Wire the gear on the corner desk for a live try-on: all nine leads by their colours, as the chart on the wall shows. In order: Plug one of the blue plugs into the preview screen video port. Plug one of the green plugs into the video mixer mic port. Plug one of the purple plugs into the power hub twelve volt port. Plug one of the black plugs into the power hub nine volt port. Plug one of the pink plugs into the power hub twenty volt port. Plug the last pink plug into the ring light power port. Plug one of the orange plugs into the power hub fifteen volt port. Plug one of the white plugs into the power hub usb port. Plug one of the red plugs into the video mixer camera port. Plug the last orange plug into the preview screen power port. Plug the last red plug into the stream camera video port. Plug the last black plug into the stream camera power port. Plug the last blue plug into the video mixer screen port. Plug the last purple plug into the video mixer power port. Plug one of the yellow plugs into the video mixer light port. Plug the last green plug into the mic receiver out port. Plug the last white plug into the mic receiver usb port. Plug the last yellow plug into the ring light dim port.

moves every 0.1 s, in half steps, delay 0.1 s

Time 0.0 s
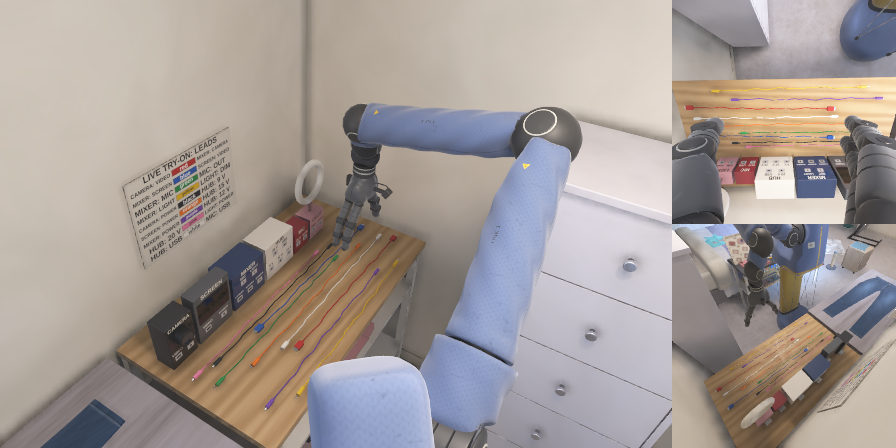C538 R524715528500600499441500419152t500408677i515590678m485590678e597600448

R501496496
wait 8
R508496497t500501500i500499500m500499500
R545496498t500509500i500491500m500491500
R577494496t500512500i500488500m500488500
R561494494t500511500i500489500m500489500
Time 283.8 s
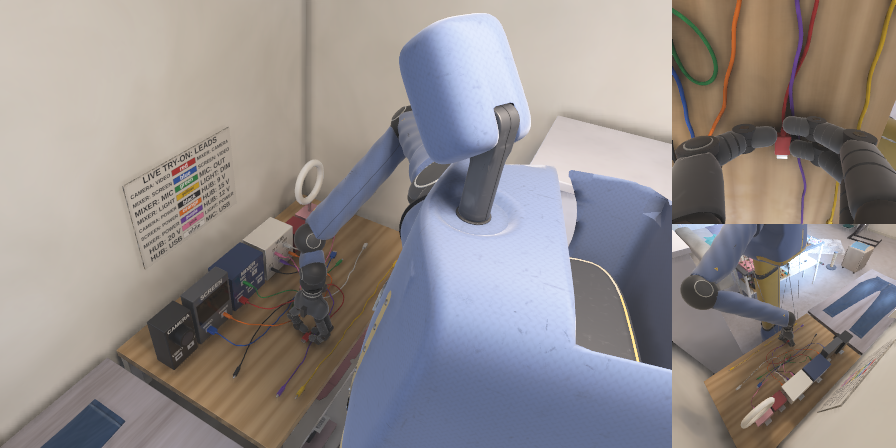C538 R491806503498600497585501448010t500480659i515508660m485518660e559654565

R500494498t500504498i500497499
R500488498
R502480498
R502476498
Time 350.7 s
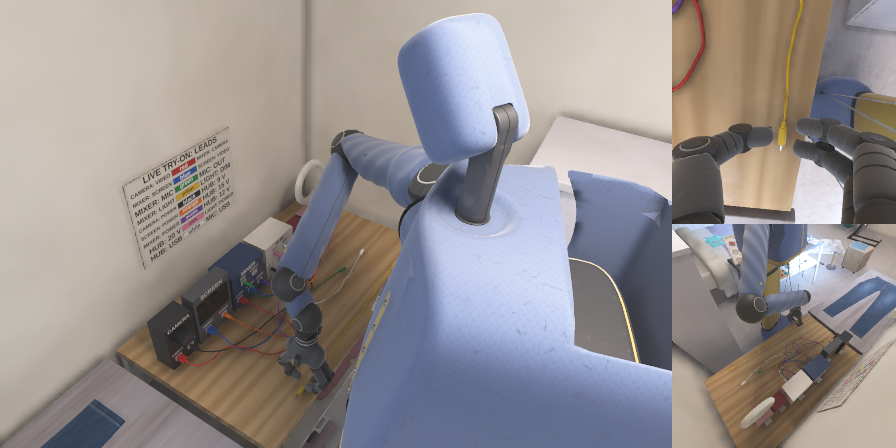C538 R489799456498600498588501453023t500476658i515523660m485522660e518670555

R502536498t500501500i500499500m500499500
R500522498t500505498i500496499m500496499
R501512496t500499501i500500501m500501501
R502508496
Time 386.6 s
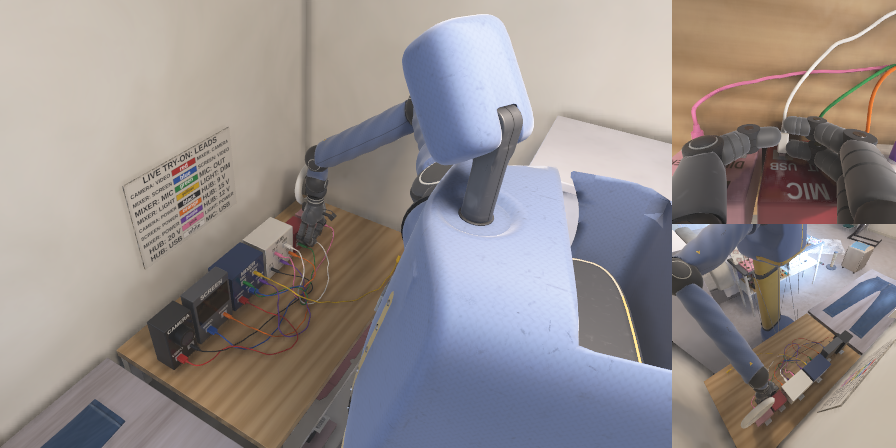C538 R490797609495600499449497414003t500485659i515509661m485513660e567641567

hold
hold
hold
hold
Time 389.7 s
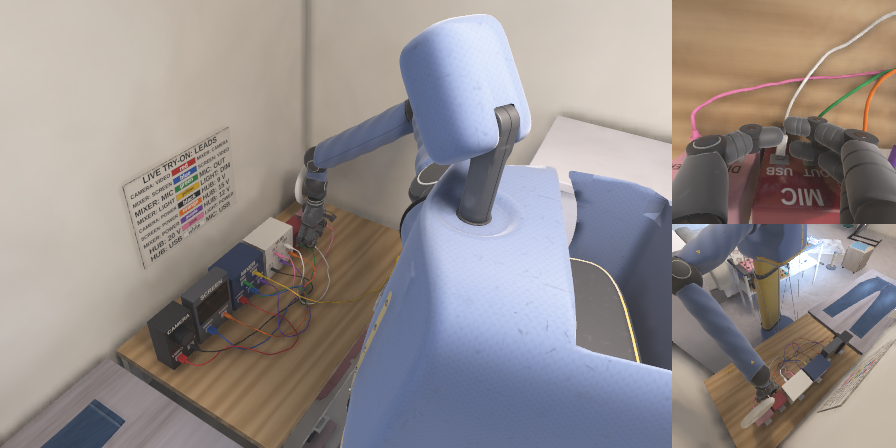C538 R491797607497600500448499414002t500488659i515508660m485517659e568641567

R504506501t500501499i500498499m500499500
Rt500503497i500496498m500496499
Rt500506496i500494497m500494498
Rm500493498
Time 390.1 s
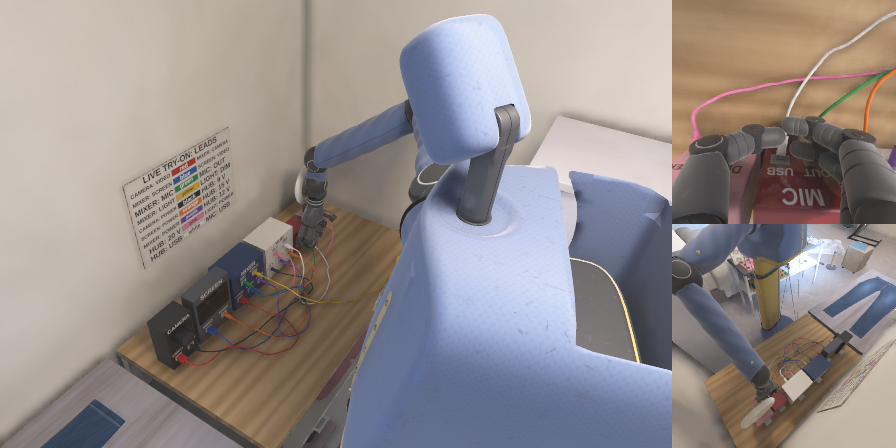C538 R491797607497600500448499414000t500491658i515506660m485518659e568641567

Rt500502498i500497498m500495499
Rt500498501i500500501m500498501
R502504502m500499501
R501502504
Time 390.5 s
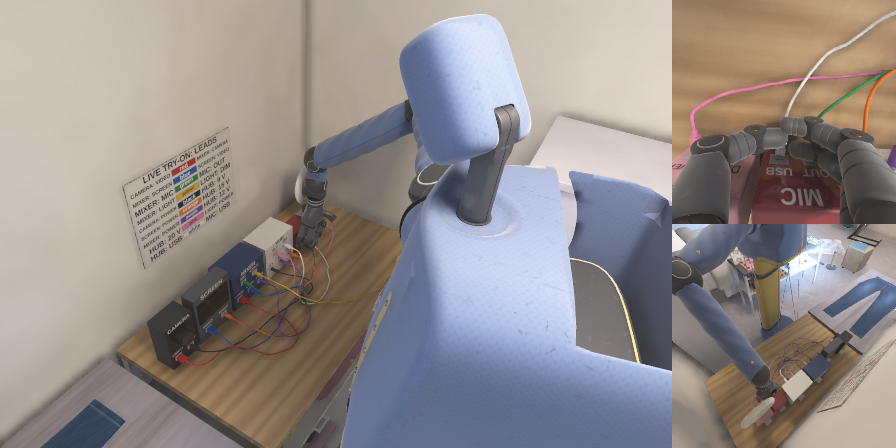C538 R491797607497600500448499414000t500492657i515504659m485517658e568641567

R499500506
R497500506t500507495i500494495m500491497
R495498505t500515489i500487491m500485493
R494498503t500520486i500484489m500482491
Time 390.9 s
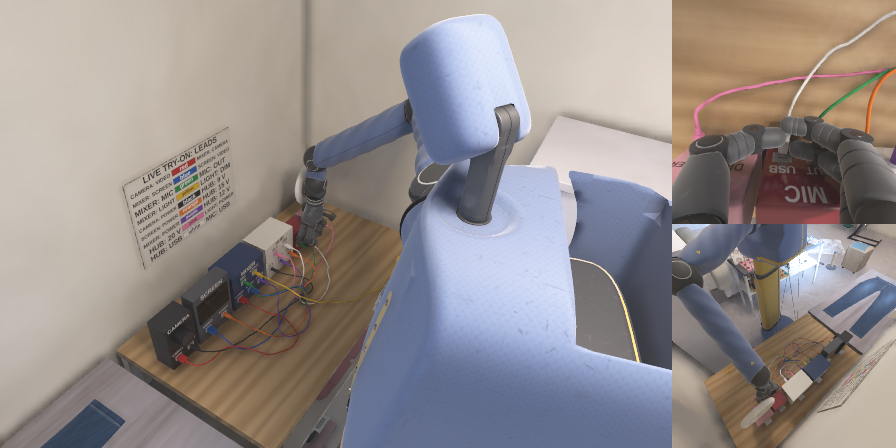C538 R490797608498600500448499414000t500492657i515504659m485516659e567641567

R492496503t500514491i500487492m500489495
Rt500510494i500490494m500495498
R498494500t500506496i500493496m500498500
Rt500503498i500497498m500501501
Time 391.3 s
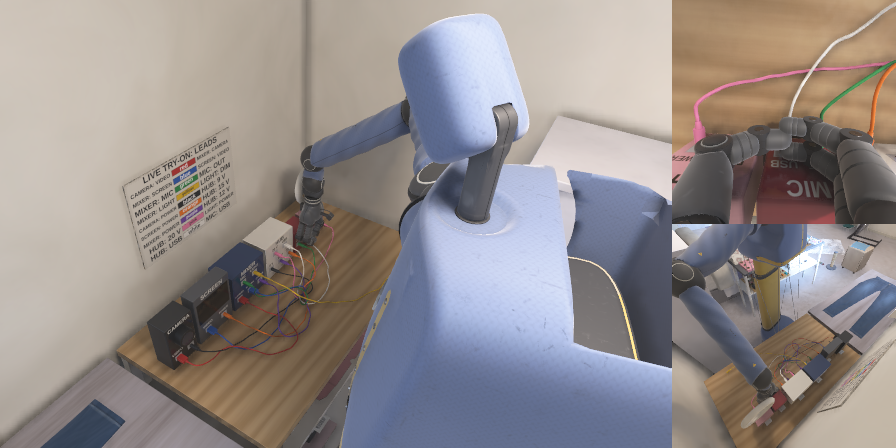C538 R489797609499600501448500414000t500497654i515504658m485507655e566642567

Rt500499500i500499499m500503502
Rt500496502i500502501m500506503
Rt500494502i500503501m500506503
Ri500503501
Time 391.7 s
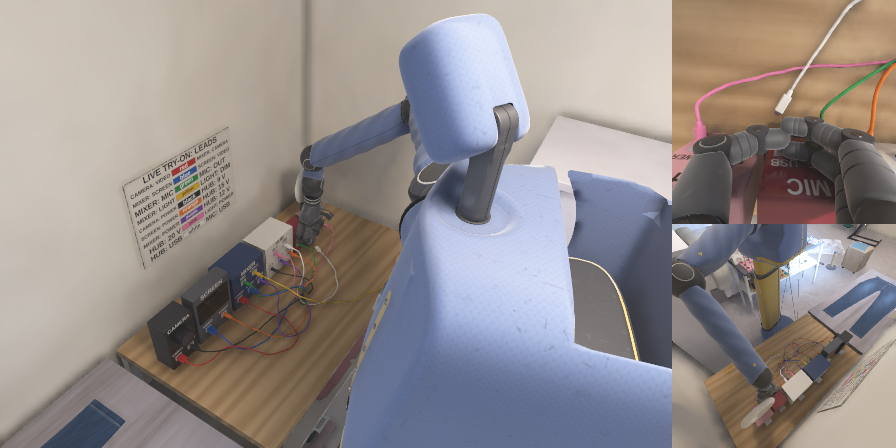C538 R489797609499600501448500414000t500494656i515505659m485511658e566642567

hold
Rt500503499i500498499m500499500
Rt500512493i500490494m500491496
R501498496t500516490i500487492m500488494
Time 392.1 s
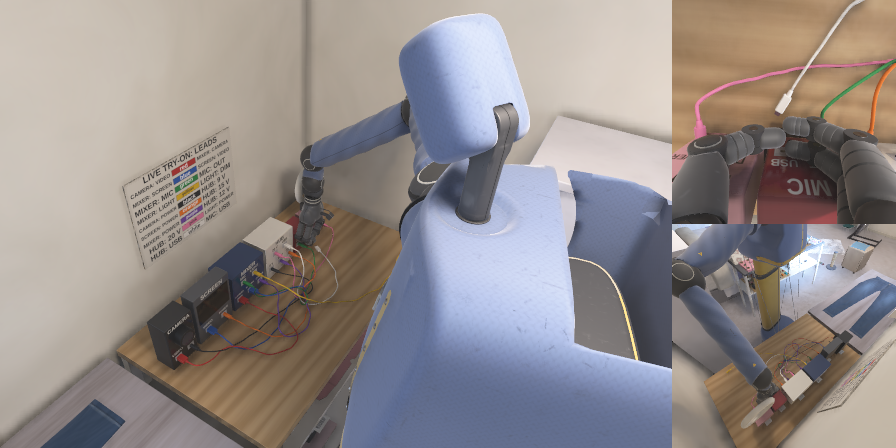C538 R489797609499600501448500414000t500491657i515507659m485512658e566642567

R511496491t500506495i500495496m500495497
R520494484t500489502i500509501m500508501
R527492481502502500500t500479505i500518503m500515504
R527494477502504498500t500479505i500518503m500514504
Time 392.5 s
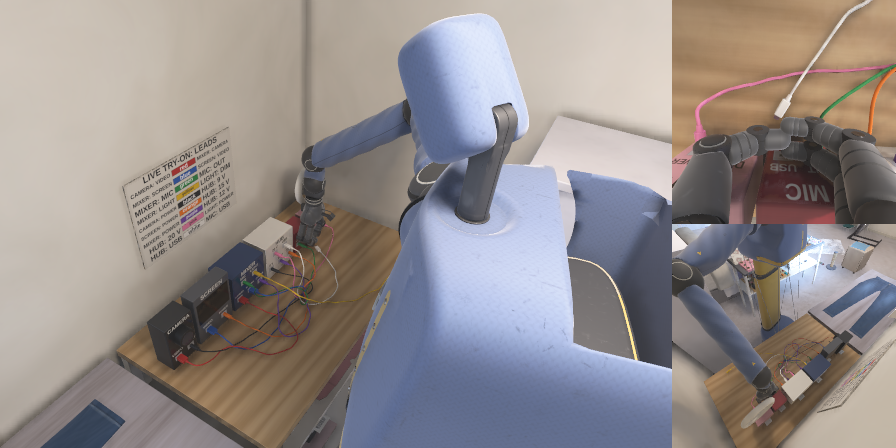C538 R491797607499600501448501415000t500492654i515508657m485510657e569640567

R527494477504506499500t500487503
R523498475502504498500
R519502480502504498500i500501500
R514508484t500501500
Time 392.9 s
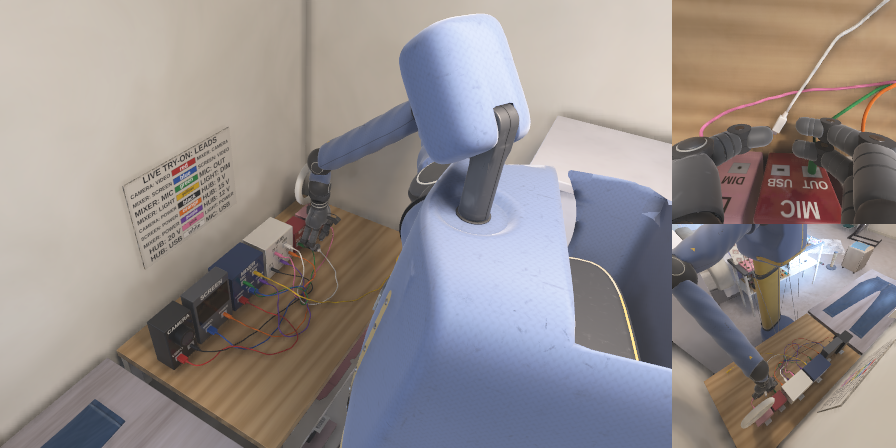C538 R496797603500600504446503416025t500475659i515523660m485522660e572639567

R512510487500502500500
R514512488i500499500
R509516491t500501500
R505522495i500499500
